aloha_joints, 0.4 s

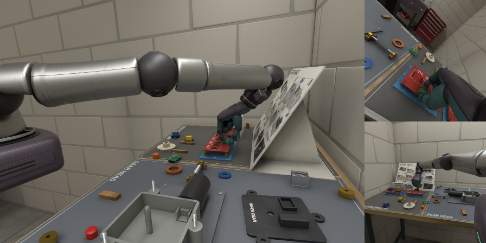R joints 47 88 66 16 -36 113 -135, 561 -319 43, 5 8 -100, -29 96 6, 1, tips 17 36 124, 17 59 125, 6 45 63, -10 43 56, -22 41 51. Torso joints 706. Camera -50 -573 263, 79 57 -22, 57 -82 -7
[0.817, 1.536, 1.152, 0.287, -0.622, 1.967, -2.348, 0.01, 0.017, 0.036, 0.124, 0.017, 0.059, 0.125, 0.006, 0.045, 0.063, -0.010, 0.043, 0.056, -0.022, 0.041, 0.051, 0.706]

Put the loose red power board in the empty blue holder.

[0.811, 1.551, 1.145, 0.277, -0.622, 1.960, -2.357, 0.00, 0.019, 0.052, 0.118, 0.019, 0.043, 0.119, 0.006, 0.045, 0.063, -0.010, 0.043, 0.056, -0.021, 0.041, 0.051, 0.706]
